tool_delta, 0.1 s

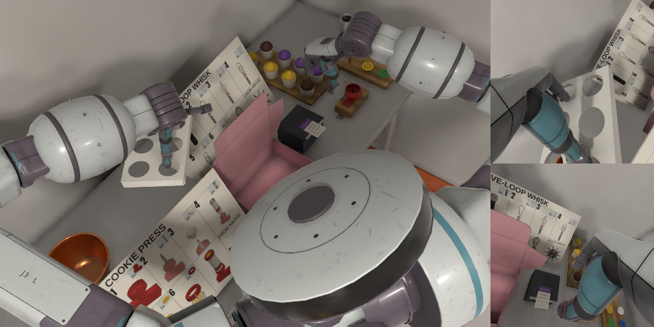R 109 1021 1008, 0 100 1, -59 -1 81, 46, tips 21 12 153, 22 103 154, 8 54 93. L -317 943 758, -19 98 -10, 45 0 -89, 77, tips 21 11 153, 22 -117 156, 9 -54 84. Base. Camera 2159, -8 81 58, 99 10 0

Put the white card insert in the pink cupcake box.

R499500499500500500499t500500500i500501500m500500500 L548521473502501511484t500495501i500499499m500500500 B500500500
